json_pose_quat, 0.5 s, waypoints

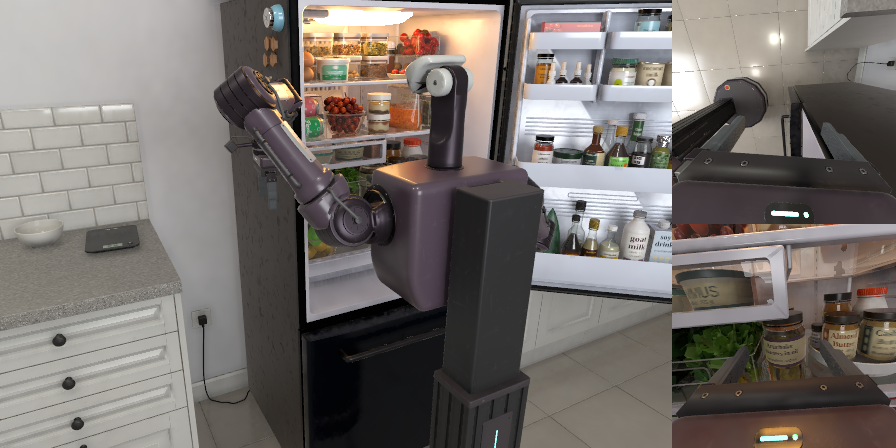R 671 -249 1133, 100 -2 3, -2 -100 0, 102. L 454 247 1184, 0 -1 -100, 99 -15 0, 110. Camera -762 672 1572, 84 -43 -34, -46 -89 0
{"right": {"position": [0.671, -0.249, 1.133], "rotation": [0.009, 0.696, -0.007, 0.718], "gripper": 0.102}, "left": {"position": [0.454, 0.247, 1.184], "rotation": [0.003, 0.759, 0.651, -0.001], "gripper": 0.110}}

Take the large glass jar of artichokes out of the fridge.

{"right": {"position": [0.772, -0.250, 1.135], "rotation": [0.002, 0.707, 0.000, 0.707]}, "left": {"position": [0.454, 0.248, 1.184]}}
